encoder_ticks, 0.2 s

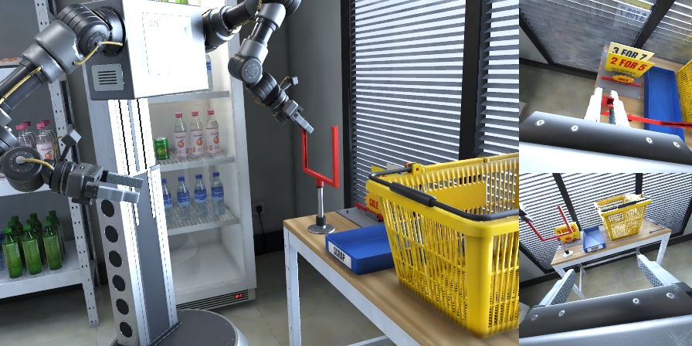R joints -36 43 36 109 -50 22 -146, 371 -447 273, 73 61 -30, 64 -77 2, 110. L joints 107 -13 -144 124 -78 -16 91, 469 219 297, 48 52 -71, 74 -68 0, 14. Torso joints 855. Base. Camera 1030 -1081 505, -48 84 -24, 87 48 -6
1636,2543,2456,3289,1483,2303,391,110,3262,1895,415,3457,1157,1861,3089,14,855,0,0,2048

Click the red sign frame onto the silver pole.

1637,2543,2456,3289,1483,2303,390,110,3265,1896,417,3461,1156,1859,3094,44,855,0,0,2048
